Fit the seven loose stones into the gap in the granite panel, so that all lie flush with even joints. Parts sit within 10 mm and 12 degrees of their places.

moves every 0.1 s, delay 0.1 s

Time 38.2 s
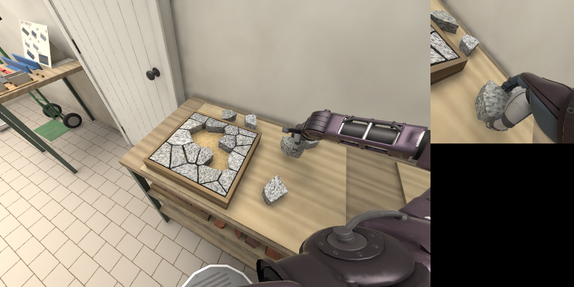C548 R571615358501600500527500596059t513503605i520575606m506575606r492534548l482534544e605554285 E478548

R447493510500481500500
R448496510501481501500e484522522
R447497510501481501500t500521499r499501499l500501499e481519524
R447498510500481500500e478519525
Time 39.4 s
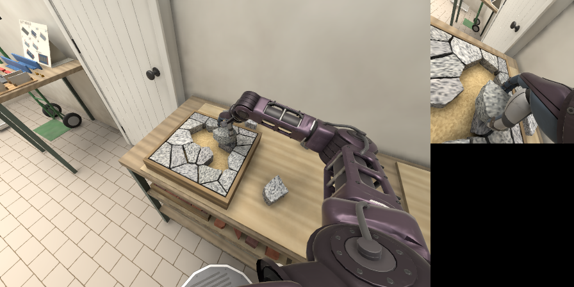C548 R506614371500600500447501585059t512503605i520575606m506575606r491535547l482535543e572576314 E478548

R464502506501488500500
R474501503500491501500
R484499501500494501500
hold
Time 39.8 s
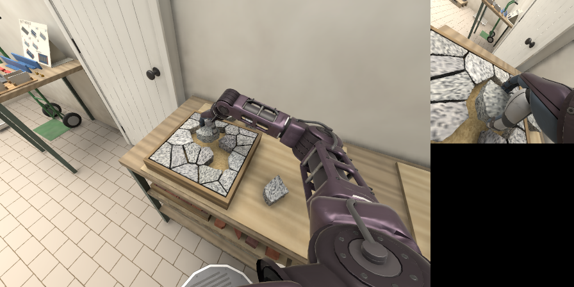C548 R493616373500600500435500576059t512503605i520575606m506575606r491535547l482535543e563577317 E478548

R499498499
R500498499501500500500
hold
hold
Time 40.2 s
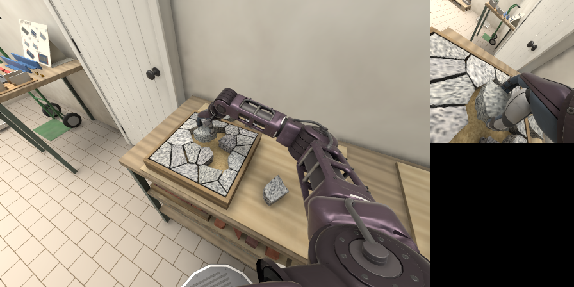C548 R491616374500600500433500574059t512503605i520575606m506575606r491535547l482535543e562577318 E478548

R499499498501501500500
R499500498501502499500t502522498i500489499m499490498r500501500
R500502498
R500502498
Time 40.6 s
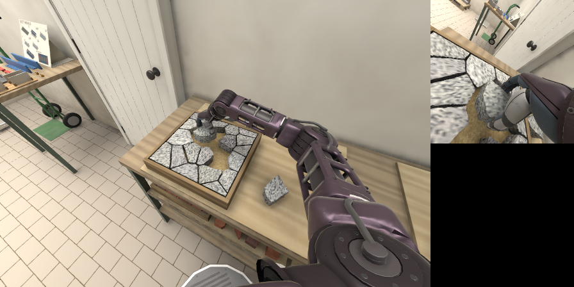C548 R491617374501600501434500575059t512503605i520575605m505575606r491536547l482535543e561578318 E478548

R500503498
R499502499
R499503499
R499503498
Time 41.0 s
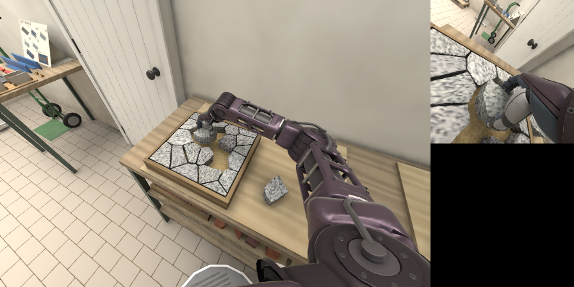C548 R491619374501600501434500575059t513503605i520575605m505575605r491536547l482535543e561579317 E478548

R499503497
R500502498
R500503498
R500503497
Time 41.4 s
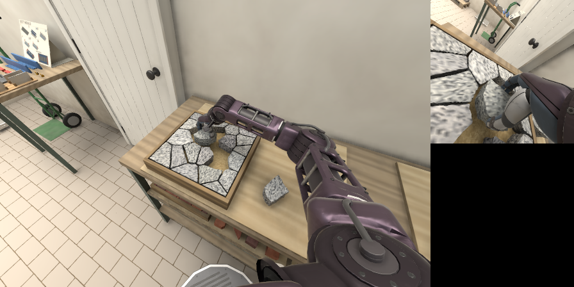C548 R492621374501600501434500575059t513503605i520575605m505575605r491536547l482535543e561580317 E478548

R499503497
R499502497
R500502497
R500503497
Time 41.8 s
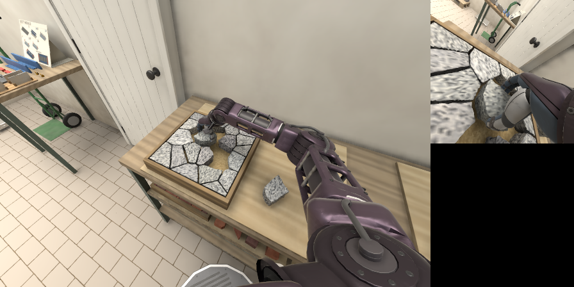C548 R491623373501600501434500575059t513503605i520575605m505575605r491536547l482535543e561581317 E478548

R500503497
R500503497t500522499e502499499
R500503497e502499499
R500502497e502500499
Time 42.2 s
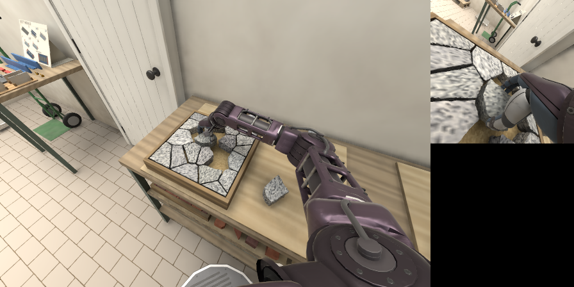C548 R492626373501600501434500575059t513503605i520575605m505575605r491536547l482535543e562582316 E478548

R500503497e501502499
R499503498501501500500e500502499
R499503498
R499502498
